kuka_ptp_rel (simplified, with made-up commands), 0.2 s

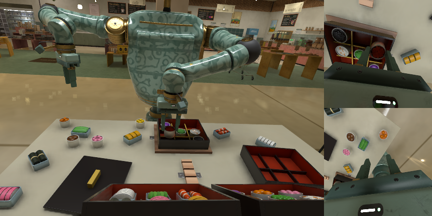R joints 42 102 -41 136 123 -96 -65, 293 -401 213, 1 0 -100, -74 -68 0, 46. L joints 92 12 -107 94 110 -86 108, 427 14 87, 0 1 -100, 0 -100 -1, 43. Torso joints 357. Base. Camera 1019 -78 447, -90 8 -42, 6 100 7

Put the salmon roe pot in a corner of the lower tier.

R: PTP_REL {A1 0.05, A2 0.14, A3 -0.15, A4 -0.02, A5 -0.06, A6 0.20, A7 -0.21}
L: PTP_REL {A1 -1.14, A2 -0.38, A3 -0.41, A4 -0.71, A5 -1.29, A6 0.72, A7 -0.21}
L: GRIP(41.4)
